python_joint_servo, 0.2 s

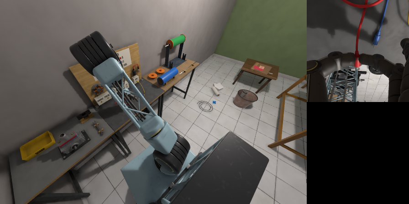R joints -17 42 -28 104 21 51 61, 660 -49 71, -20 -1 -98, 13 -99 -2, 5, tips 0 -16 157, 30 95 177, 0 11 159, -30 98 175. Torso joints 531. Base. Camera 2 154 829, 52 -41 -75, -62 -78 0
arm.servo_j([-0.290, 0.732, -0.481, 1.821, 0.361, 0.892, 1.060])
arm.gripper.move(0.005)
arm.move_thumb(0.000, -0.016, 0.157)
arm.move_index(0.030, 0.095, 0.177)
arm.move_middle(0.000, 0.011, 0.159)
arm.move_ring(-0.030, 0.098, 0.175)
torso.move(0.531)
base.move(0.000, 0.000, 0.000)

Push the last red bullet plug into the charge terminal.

arm.servo_j([-0.313, 0.703, -0.451, 1.814, 0.261, 0.872, 0.911])
arm.gripper.move(0.000)
arm.move_thumb(0.000, -0.003, 0.149)
arm.move_middle(0.000, -0.013, 0.141)
arm.move_ring(-0.030, 0.096, 0.176)
